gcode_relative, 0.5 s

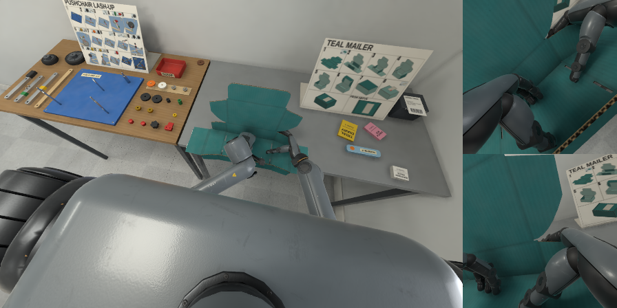R 489 -103 834, 29 81 -52, 95 -19 23, 96, tips 17 -11 122, 29 104 124, 6 104 125, -18 104 121. L 427 6 819, 1 0 -100, -99 15 -1, 69, tips 17 -3 123, 27 -88 125, 6 -89 124, -16 -88 121. Base. Head 12 66. Camera 105 12 1455, 41 9 -91, 21 -98 0

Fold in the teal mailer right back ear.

T1 G91 G1 X-0.3 Y0.6 Z-9.1
T1 M100 (middle) 0.0 1.3 -0.5
T2 G91 G1 X0.0 Y0.0 Z0.0 A0.0 B0.0 C0.0 S52.8
T2 M100 (thumb) 0.3 -2.7 0.8
